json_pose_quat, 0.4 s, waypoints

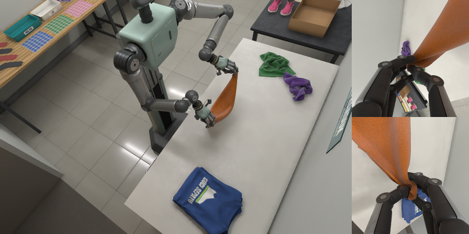R 508 -145 1030, 50 -2 -87, 87 -1 50, 0, tips 0 -3 141, 23 -2 143, 0 14 147, -23 -12 141. L 479 222 1130, 71 34 -61, -60 -15 -78, 1, tips 0 4 143, 23 1 142, 0 -15 149, -23 8 141. Base. Camera 873 -751 2266, -39 37 -84, 82 56 -14
{"right": {"position": [0.508, -0.145, 1.030], "rotation": [0.190, 0.688, 0.678, 0.175], "gripper": 0.000, "thumb": [0.000, -0.003, 0.141], "index": [0.023, -0.002, 0.143], "middle": [0.000, 0.014, 0.147], "ring": [-0.023, -0.012, 0.141]}, "left": {"position": [0.479, 0.222, 1.130], "rotation": [0.386, -0.728, 0.527, -0.211], "gripper": 0.001, "thumb": [0.000, 0.004, 0.143], "index": [0.023, 0.001, 0.142], "middle": [0.000, -0.015, 0.149], "ring": [-0.023, 0.008, 0.141]}, "base": [0.000, 0.000, 0.000]}

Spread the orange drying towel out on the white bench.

{"right": {"position": [0.495, -0.179, 1.080], "rotation": [0.241, 0.691, 0.651, 0.200], "thumb": [0.000, 0.011, 0.133], "index": [0.023, -0.007, 0.141], "middle": [0.000, -0.003, 0.141]}, "left": {"position": [0.472, 0.236, 1.118], "rotation": [0.366, -0.737, 0.531, -0.202], "gripper": 0.000, "thumb": [0.000, -0.015, 0.131], "index": [0.023, 0.003, 0.141], "middle": [0.000, 0.008, 0.140]}}
